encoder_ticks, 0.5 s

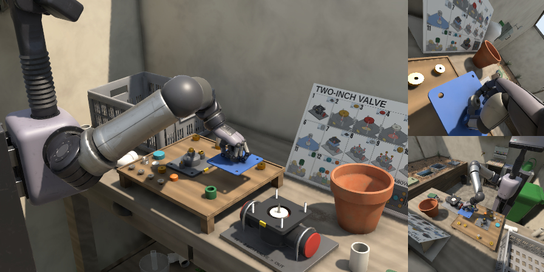R joints 128 29 49 104 88 86 -53, 511 -141 126, 0 1 -100, 46 -89 0, 12, tips 14 22 90, 15 56 91, 5 38 53, -8 36 47. Torso joints 775. Base. Camera -179 -1133 768, 47 78 -42, 85 -53 -4
3508,2373,2602,3231,3052,3023,1450,12,14,22,90,15,56,91,5,38,53,-8,36,47,775,0,0,2048

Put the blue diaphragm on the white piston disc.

3612,2596,2511,3299,2966,3026,1316,0,15,31,87,16,46,88,5,38,53,-8,36,47,775,0,0,2048
